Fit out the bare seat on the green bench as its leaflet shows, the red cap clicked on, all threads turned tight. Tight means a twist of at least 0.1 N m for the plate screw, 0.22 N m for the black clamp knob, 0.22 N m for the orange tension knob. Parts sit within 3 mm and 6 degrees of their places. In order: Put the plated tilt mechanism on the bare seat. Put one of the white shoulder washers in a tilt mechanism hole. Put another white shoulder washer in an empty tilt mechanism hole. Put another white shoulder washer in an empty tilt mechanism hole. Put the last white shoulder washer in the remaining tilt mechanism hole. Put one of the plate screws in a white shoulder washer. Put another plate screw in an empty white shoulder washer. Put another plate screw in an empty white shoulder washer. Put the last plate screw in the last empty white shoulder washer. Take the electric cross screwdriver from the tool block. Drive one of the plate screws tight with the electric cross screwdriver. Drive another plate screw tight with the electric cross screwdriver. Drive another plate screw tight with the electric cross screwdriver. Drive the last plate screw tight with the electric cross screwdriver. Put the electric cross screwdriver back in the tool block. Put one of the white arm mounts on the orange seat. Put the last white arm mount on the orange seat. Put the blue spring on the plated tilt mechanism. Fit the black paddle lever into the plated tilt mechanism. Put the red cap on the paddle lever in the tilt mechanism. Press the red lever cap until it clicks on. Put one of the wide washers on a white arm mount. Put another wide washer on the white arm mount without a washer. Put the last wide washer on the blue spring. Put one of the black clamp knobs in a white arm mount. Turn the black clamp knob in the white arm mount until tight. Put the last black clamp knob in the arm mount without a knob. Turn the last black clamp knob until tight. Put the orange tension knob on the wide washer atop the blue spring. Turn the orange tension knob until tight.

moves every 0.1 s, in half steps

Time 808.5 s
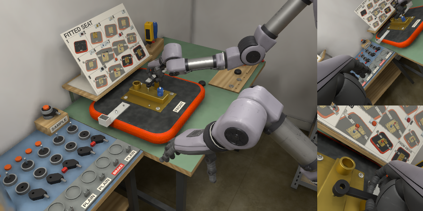C538 R490696550499600507436494576001t515533608i522555609m505545562r488542556l472540552e585637510 L516641371494600494572500430096t515512623i526395624m505394625r484394622l460398603e604632343

R498516500502502500500
R500516500
R500516500
R500516500
R500514500
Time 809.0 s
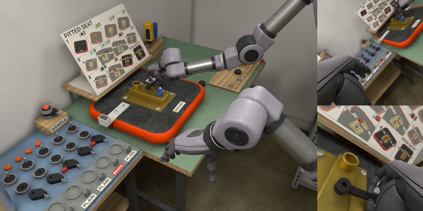C538 R489700550499600508436493577001t515534607i522555609m505545562r488542556l472540552e583636510 L516641372494600494572500430096t515512623i526395624m505394625r484394622l460398603e604632343

hold
R500504500
hold
hold
Rt502505499i500495497r500501500
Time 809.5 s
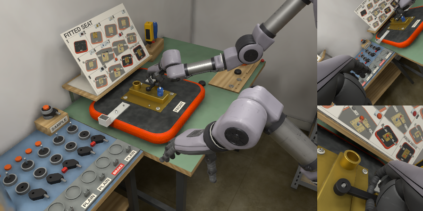C538 R489701550499600508436493577001t515534607i522555610m505545562r488542556l472540552e583636510 L516641371494600494572500430096t515512623i526395624m505394625r484394622l460398603e604632343

Rt501502500i500498499
Rt500499500i500501500r500499500
Rr500499500
Rt500499499
Rt500499499i500501499
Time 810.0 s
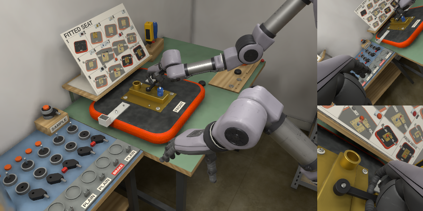C538 R489701550499600508436493577004t515532608i522556610m505545562r488542556l472540552e583636510 L516641371494600494572500430096t515512623i526395624m505394625r484394622l460398603e604632343

Rt500497500i500503500
Rt500494500i501509499m500499503r500499503l500499502
Rt500495501i501508500m500498507r500499505l500499504
Rt500498501m500498508r500499508l500499505
Rt500501501m500499507l500499505
